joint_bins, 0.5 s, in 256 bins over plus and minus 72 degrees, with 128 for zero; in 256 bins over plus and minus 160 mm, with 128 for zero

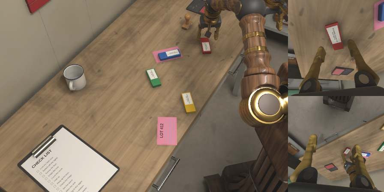R joints 119 7 79 86 119 85 -105, 429 34 242, 0 0 -100, 0 100 0, 100. L joints 117 -12 -10 65 22 -44 -17, 626 181 66, 17 -3 -98, 17 99 0, 66. Torso joints 327. Camera -431 639 1077, 61 -8 -79, -19 -98 -5

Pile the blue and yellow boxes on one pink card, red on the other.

128 128 128 128 128 128 128 255 119 129 129 125 128 135 128 167 128
